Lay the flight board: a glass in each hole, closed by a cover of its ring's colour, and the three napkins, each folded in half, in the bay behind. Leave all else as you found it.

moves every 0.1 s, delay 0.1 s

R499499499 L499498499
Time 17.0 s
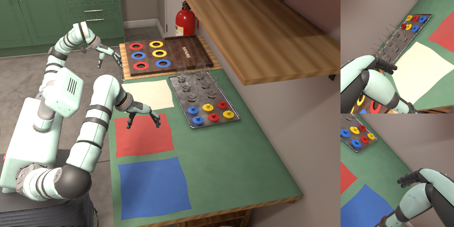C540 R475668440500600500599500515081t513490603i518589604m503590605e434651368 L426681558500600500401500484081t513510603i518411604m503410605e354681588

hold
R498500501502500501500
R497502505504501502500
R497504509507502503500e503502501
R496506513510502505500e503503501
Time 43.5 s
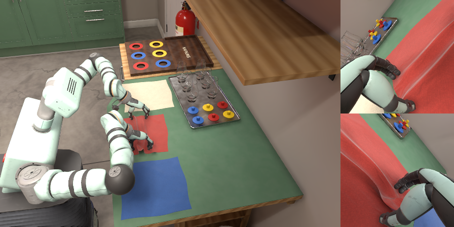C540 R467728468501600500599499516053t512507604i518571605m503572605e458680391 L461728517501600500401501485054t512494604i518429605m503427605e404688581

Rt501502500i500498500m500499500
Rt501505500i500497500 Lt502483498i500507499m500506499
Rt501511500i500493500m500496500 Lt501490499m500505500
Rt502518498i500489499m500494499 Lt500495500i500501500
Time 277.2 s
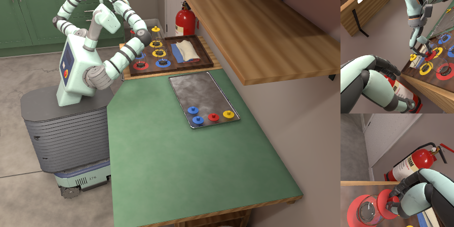C540 R442695692500600500561500580008t513528604i518548605m503549605e462671609 L402675726541591491412542520052t513493605i518429606m504428606e315697723

hold
hold
hold
R500499498
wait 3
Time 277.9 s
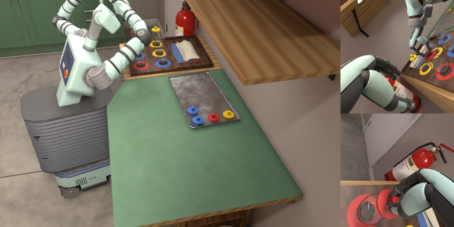C540 R443695692500600500561500580008t513528604i518548605m503549605e463671609 L402675726541591491412542520052t513493605i518429606m504428606e315697723

Rt500505499i500497499m500498499
Rt501500500i500499500m500499500
Rt500499500i500501500m500501500
Rt500499500i500502500m500502500
Rt500498500i500503500m500503500
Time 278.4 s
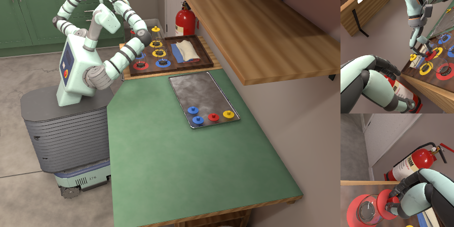C540 R443695692500600500561500580012t513525604i518549606m503551605e463671609 L402675726541591491412542520052t513493605i518429606m504428606e315697723

Rt500498500i500503500m500503500
Rt500492500i500511500m500509500
Rt500489500i500513500m500512500
Rt500492500i500511500
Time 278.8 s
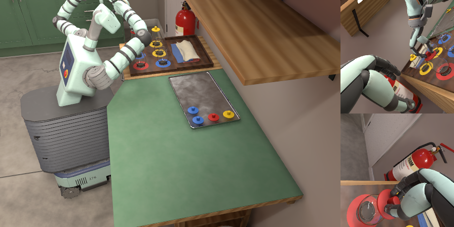C540 R443696692500600500561500580027t513519604i518558606m503559605e463671609 L402675726541591491412542520052t513493605i518429606m504428606e315697723

hold
hold
hold
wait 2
R500492498
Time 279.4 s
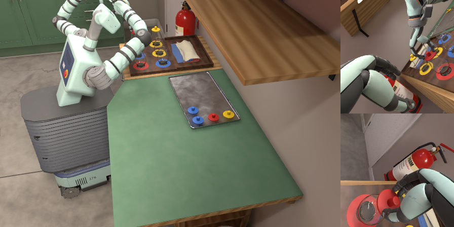C540 R443696692500600500561500580037t513515604i518564606m503564605e463671609 L402675726541591491412542520052t513493605i518429606m504428606e315697723

R500486497
R503483494
R507482489
R513486480
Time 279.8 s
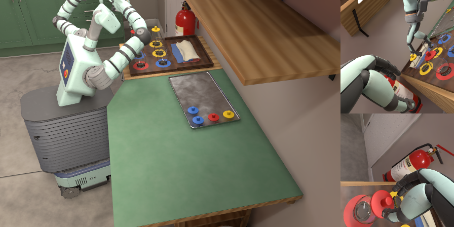C540 R444689690500600500561500580037t513515604i518564606m503564605e463668607 L402675726541591491412542520052t513493605i518429606m504428606e315697723

R519491473
R524495467e523506474
R526498464499501500500
R527499462499503500500
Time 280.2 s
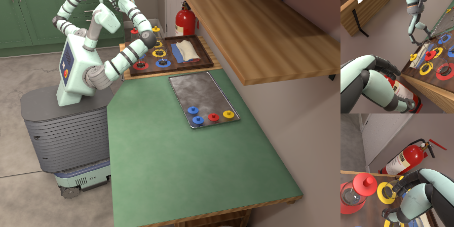C540 R454687677500600501561499579037t513515604i518564606m503564605e472668595 L402675726541591491412542520052t513493605i518429606m504428606e315697723

R527499462499504500500
R528499462500504500500
R528499462500504500500
R527499461499505501500e513508465
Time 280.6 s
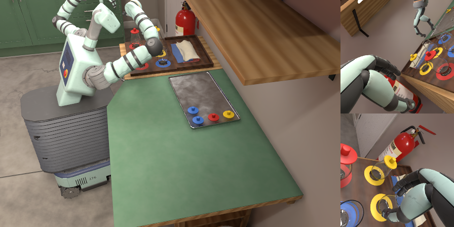C540 R467688660500600501565499576037t513515604i518564606m503564605e479670577 L402675726541591491412542520052t513493605i518429606m504428606e315697723

R527498462499506501500e510509466
R528498462499506500500
R528499462499506499500
R527499462500506500500
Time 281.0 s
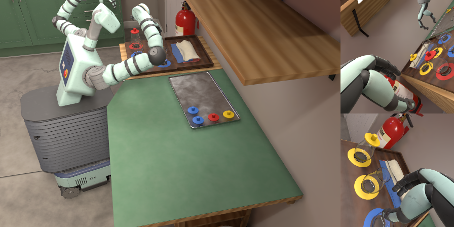C540 R479688643500600500572499569037t513515604i518564606m503564605e482673561 L402675726541591491412542520052t513493605i518429606m504428606e315697723

R527499462500506500500
R527499462499506500500
R527499462499506500500e499510470
R528499462499506500500e498511471
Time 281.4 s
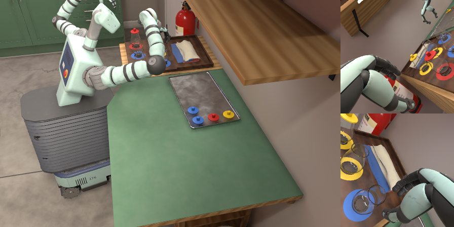C540 R491688627500600500578500563037t513515604i518564606m503564605e481676545 L402675726541591491412542520052t513493605i518429606m504428606e315697723

R528499462500506500500e496510471
R527500462500506500500
R527500462500506499500
R527500463500505499500
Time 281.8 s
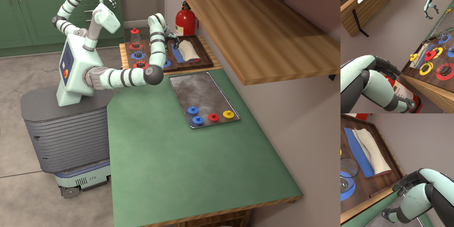C540 R503688610500600501583500555037t513515604i518564606m503564605e478680531 L402675726541591491412542520052t513493605i518429606m504428606e315697723

R527500463499505500500
R527501462499505500500
R527502462500506500500
R527502463500506500500
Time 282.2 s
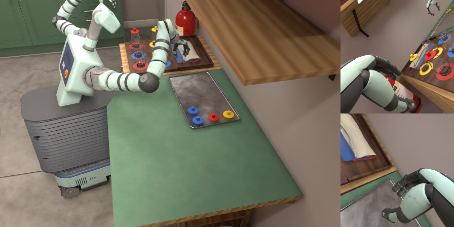C540 R516689593499600500587500549037t513515604i518564606m503564605e473683521 L402675726541591491412542520052t513493605i518429606m504428606e315697723

R527503463500506499500
R527504463499506499500
R527505463499506500500
R527505463500506500500
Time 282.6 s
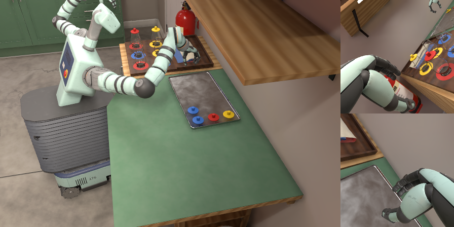C540 R528692577499600500591501541037t513515604i518564606m503564605e469684515 L402675726541591491412542520052t513493605i518429606m504428606e315697723

R526506463500506499500
R526507463500505499500
R526508464500505499500
R526509464499506499500
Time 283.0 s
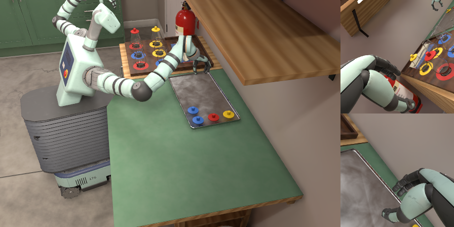C540 R540695560500600501594500533037t513515604i518564606m503564605e467686512 L402675726541591491412542520052t513493605i518429606m504428606e315697723

R526509464499505500500
R526510465500505500500
R526512465500504499500
R526512465499504499500
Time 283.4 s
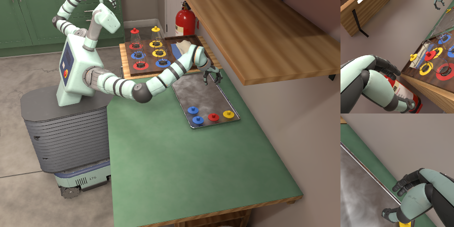C540 R552701544500600501596500526037t513515604i518564606m503564605e468688512 L402675726541591491412542520052t513493605i518429606m504428606e315697723

R525513466
R524514468500502499500
R522515471500502499500
R519515474
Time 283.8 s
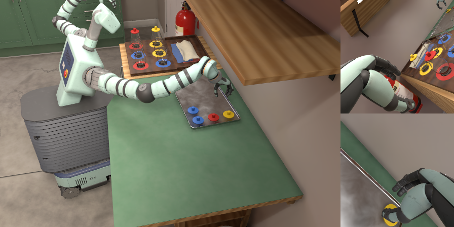C540 R563708529500600501597500523037t513515604i518564606m503564605e473691518 L402675726541591491412542520052t513493605i518429606m504428606e315697723

R516515478
R512517484
R508519490
R504518495
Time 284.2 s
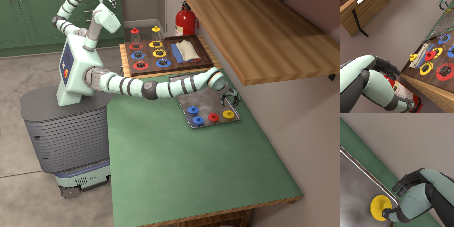C540 R569716521500600501597500523037t513515604i518564606m503564605e477693524 L402675726541591491412542520052t513493605i518429606m504428606e315697723

R501516499
R499513501
R498509501
R498504500
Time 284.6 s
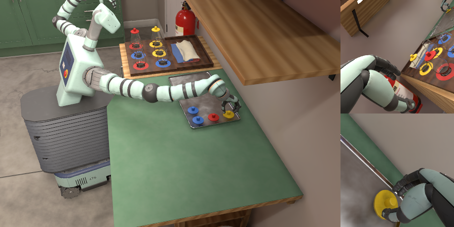C540 R569723521500600500597500523037t513515604i518564606m503564605e477696523 L402675726541591491412542520052t513493605i518429606m504428606e315697723

hold
hold
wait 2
R497498501
R497498502
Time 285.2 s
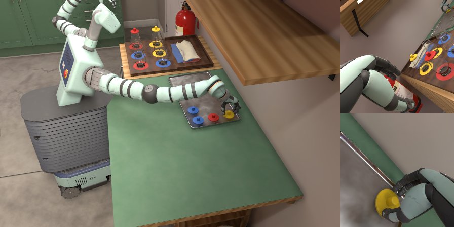C540 R569723521500600500597500523037t513515604i518564606m503564605e476697522 L402675726541591491412542520052t513493605i518429606m504428606e315697723

hold
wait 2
R498498499t500501500i500499500
R499498498t500505500i500496500m500499500
Rt500502500i500497500m500498500
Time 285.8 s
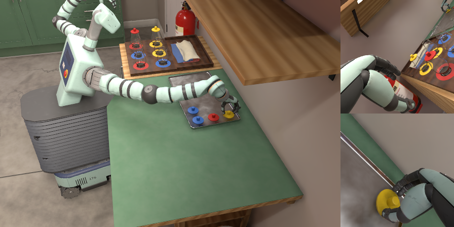C540 R569723521500600500597500523035t513516604i518563606m503564605e477697522 L402675726541591491412542520052t513493605i518429606m504428606e315697723

Rt500504500i500494500m500495500
Rt500504500m500495500
Rm500495500
Ri500497499m500499500
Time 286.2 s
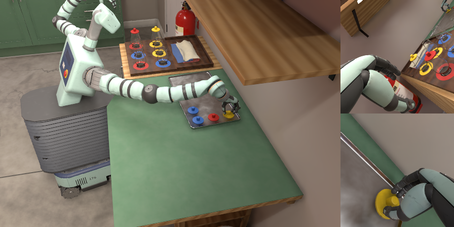C540 R569723521500600500597500523025t513520604i518557606m503559605e477696522 L402675726541591491412542520052t513493605i518429606m504428606e315697723

Rt500506499i500494499m500498500
Rt500503500i500495500m500496500
Rt500503500m500495500
Rt500502500i500496500m500495500
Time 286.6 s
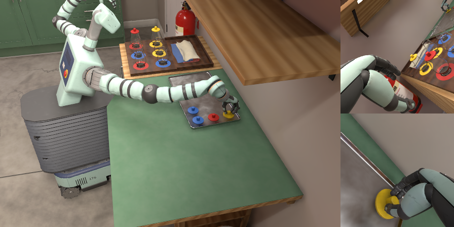C540 R569723521500600500597500523017t513524604i518552605m503555605e477696522 L402675726541591491412542520052t513493605i518429606m504428606e315697723

Rt500503500i500495500m500495500
Rt500503500i500495500m500495500
Rt500499500i499500500m500495500
Rt500498500m500495500
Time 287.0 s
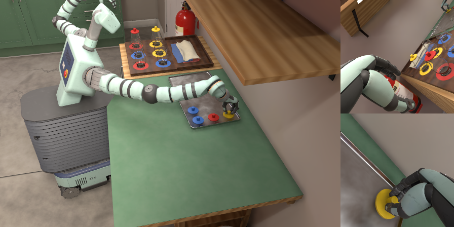C540 R569723521500600500597500523012t513525604i518549606m503549605e477696522 L402675726541591491412542520052t513493605i518429606m504428606e315697723

Rm500495500
Rt500504499i500497499m500500499
Rt500509498i500494498m500500499
Rt500507499i500495499m500501499
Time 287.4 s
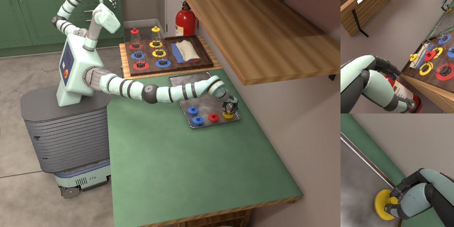C540 R569723521500600500597500523011t513525604i517548605m503548605e477696522 L402675726541591491412542520052t513493605i518429606m504428606e315697723

Rt500506499m500499499
Rt501507499i500495499
Rt501507498m501498499
Rt501508498i500494498m501497499
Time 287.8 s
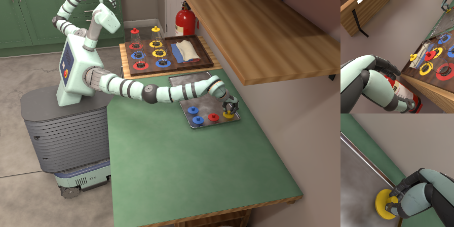C540 R569723521500600500597500523010t512526604i518548606m503548605e477696522 L402675726541591491412542520052t513493605i518429606m504428606e315697723

hold
R498498500
R498493500
R498486500
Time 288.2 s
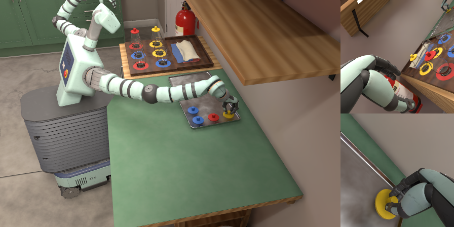C540 R569722521500600500597500523009t513526604i518548605m504548605e477696523 L402675726541591491412542520052t513493605i518429606m504428606e315697723

R497480501
R496476504
R492473510
R488472517
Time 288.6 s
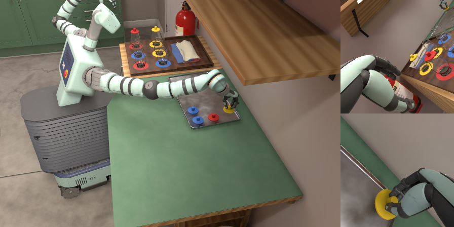C540 R568712523500600500597500523009t513526604i518548605m504548605e477692524 L402675726541591491412542520052t513493605i518429606m504428606e315697723

R483474525t502508498i499494498
R478478531t502509497i499493497e490497484
R475481533500499500500t502510497i499492497e490494485
R473483535t501511497
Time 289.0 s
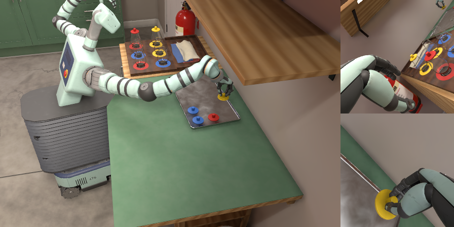C540 R560703536501600499597499523009t513526604i518548605m504548605e472690517 L402675726541591491412542520052t513493605i518429606m504428606e315697723

R472486536501498501500
R472487536501497501500
R472488535501497501500
R472489535501497501500
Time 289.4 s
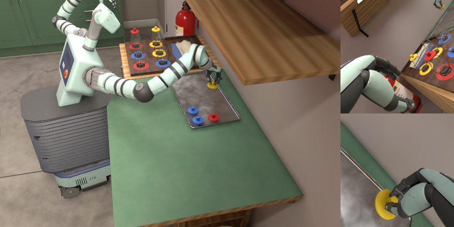C540 R548697552500600499597500526009t513526604i517548605m504548605e468687513 L402675726541591491412542520052t513493605i518429606m504428606e315697723

R472489535501496500500
R471490536501496500500
R471491536501496501500
R472491537501496501500
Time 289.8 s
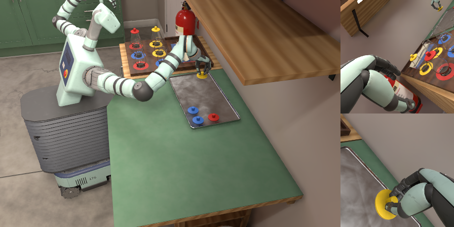C540 R536694567501600500595500531009t513526604i517548605m504548605e468686514 L402675726541591491412542520052t513493605i518429606m504428606e315697723

R472492537500496501500
R472493536500496501500
R473493537501496500500
R473494537501496500500
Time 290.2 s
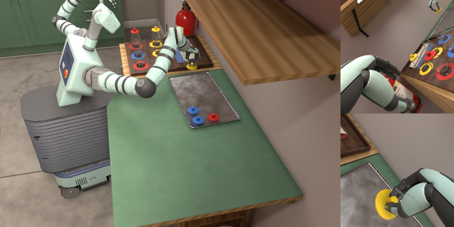C540 R524691584501600500593500536009t513526604i517548605m504548605e472684519 L402675726541591491412542520052t513493605i518429606m504428606e315697723

R473494537500496501500
R474494537500496501500
R475495538501496500500
R476495538501496500500
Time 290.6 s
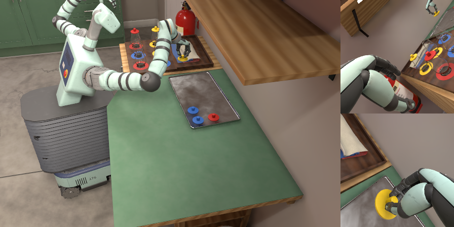C540 R513689601500600500591500542009t513526604i517548605m504548605e477682528 L402675726541591491412542520052t513493605i518429606m504428606e315697723

R477495539501495500500
R478496540500495500500
R479496539500495500500
R479496539501494500500
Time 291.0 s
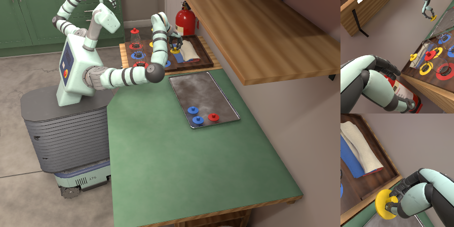C540 R504688620500600499588500548009t513526604i517548605m504548605e481678542 L402675726541591491412542520052t513493605i518429606m504428606e315697723

R480496540501494500500
R480496540501494500500
R480496540501494500500
R481497539501495500500
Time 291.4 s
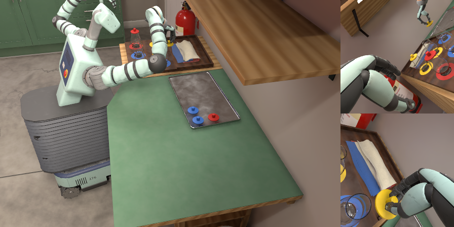C540 R496687638500600500583500556009t513526604i517548605m504548605e483675558 L402675726541591491412542520052t513493605i518429606m504428606e315697723

R482497537500496500500
R483498535500496500500e498502536
R484498532501497500500
R486498528501498500500
